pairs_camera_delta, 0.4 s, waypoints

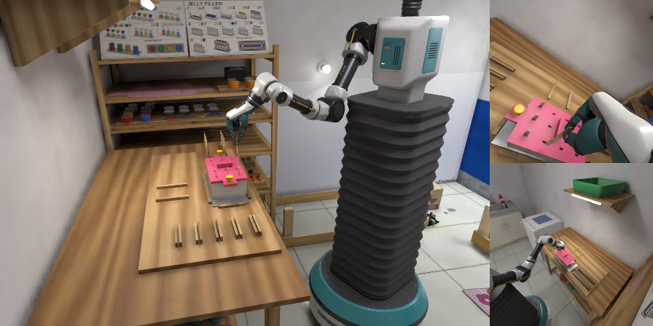R -32 -90 1237, -5 93 36, -100 -1 -9, 0, tips 15 39 124, 17 51 125, 7 45 63, -10 43 56, -21 40 52. Base. Camera 630, -2 -92 -39

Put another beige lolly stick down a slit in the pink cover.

position x=+0 y=+7 z=+2 rotation rx=-1.3 ry=-3.5 rz=+3.3 grip=+1 thumb thumb_x=+1 thumb_y=+7 thumb_z=-2 index index_x=+1 index_y=-8 index_z=-3 middle middle_x=+0 middle_y=+0 middle_z=+0 ring ring_x=+0 ring_y=+0 ring_z=-1 little little_x=+0 little_y=+0 little_z=+0 | base forward=+0 left=+0 turn_left=+0.0
